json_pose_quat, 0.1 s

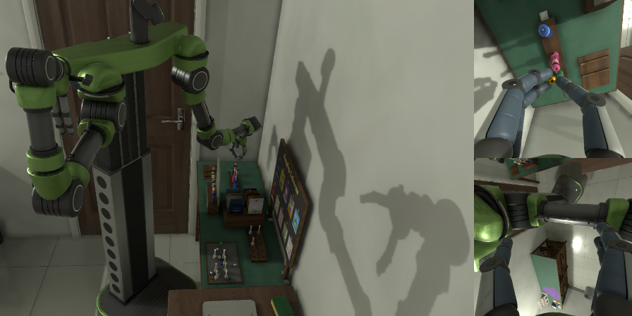R 188 -404 1668, -23 36 -90, 56 -71 -42, 126, tips 0 -75 146, 12 74 147, -12 74 147. L 92 665 913, 3 -3 -100, -95 -32 -2, 5, tips 0 13 146, 12 -9 147, -12 -10 146. Base. Camera 1021 -940 2165, -42 71 -56, 83 55 9
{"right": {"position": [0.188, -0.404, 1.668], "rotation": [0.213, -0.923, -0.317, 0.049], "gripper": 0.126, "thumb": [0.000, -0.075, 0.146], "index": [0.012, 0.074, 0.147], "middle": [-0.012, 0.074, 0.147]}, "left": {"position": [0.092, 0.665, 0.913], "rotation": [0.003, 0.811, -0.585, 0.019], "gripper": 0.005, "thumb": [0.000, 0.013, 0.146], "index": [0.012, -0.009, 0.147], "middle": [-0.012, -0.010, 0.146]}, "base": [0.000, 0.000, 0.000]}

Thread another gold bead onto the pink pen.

{"right": {"position": [0.188, -0.403, 1.669]}, "left": {"position": [0.087, 0.661, 0.905], "rotation": [0.006, 0.811, -0.585, 0.014], "gripper": 0.000, "thumb": [0.000, 0.010, 0.145], "index": [0.012, -0.007, 0.146], "middle": [-0.012, -0.008, 0.146]}}
